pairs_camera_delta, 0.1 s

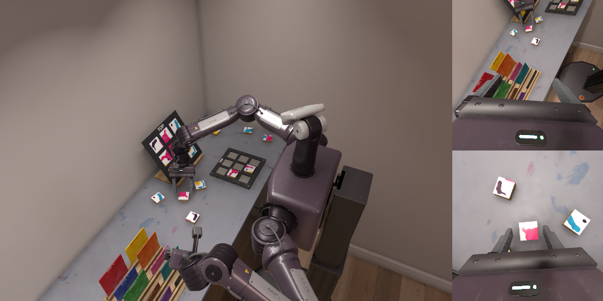R -196 182 1465, 1 96 30, -100 0 5, 64. L -118 316 976, -21 10 97, 95 23 18, 110. Base. Camera 1180, -3 -73 -68

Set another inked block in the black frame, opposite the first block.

R: position x=+0 y=+6 z=+5 | L: position x=+0 y=+0 z=+0 rotation rx=+0.0 ry=-0.1 rz=+0.1 | base forward=+0 left=+0 turn_left=+0.0
